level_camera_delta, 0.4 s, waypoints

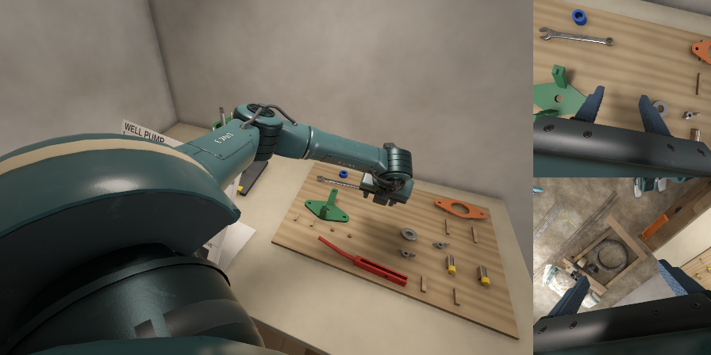R 489 187 -205, 0 100 0, -58 0 81, 110. L 311 507 515, 23 87 44, 88 0 -47, 56. Base. Head 54 40. Camera 615, 0 64 76, 100 0 0

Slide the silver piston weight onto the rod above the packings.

R500500500 L593547446500531499500 E500500
